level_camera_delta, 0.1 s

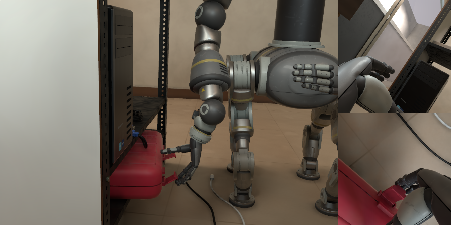R 17 387 936, -88 46 -3, 46 89 2, 81, tips 13 -10 103, 18 90 104, 3 90 105, -11 90 102, -24 88 86. L 309 90 797, -90 7 44, 44 29 85, 81, tips 13 10 103, 18 -89 104, 3 -89 105, -11 -90 102, -24 -88 86. Camera 623, 1 23 97, 100 -3 0

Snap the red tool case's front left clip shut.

R490485500501500489500i500499500 L500500500
